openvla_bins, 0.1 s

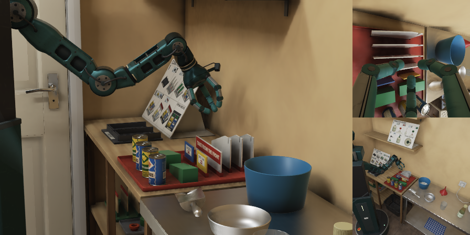R 121 -35 1943, 48 86 -19, -20 -11 -97, 31, tips 0 -24 152, 20 12 152, -20 12 152. Base. Camera 587, 1 -98 -22

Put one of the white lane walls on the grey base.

128 128 129 128 128 128 53 128 128 128 128 128 128 128 128 128 141 128 122
